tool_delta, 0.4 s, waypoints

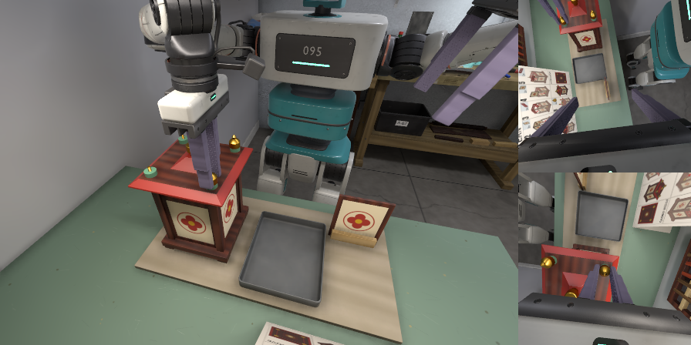R -89 281 344, 0 100 0, -26 0 -97, 25. L 281 143 377, -30 95 9, 29 0 96, 128. Base. Camera 552, 0 62 78, 100 -1 0

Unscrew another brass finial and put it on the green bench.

R499500500500500390494 L500500500500501500500 B500500500
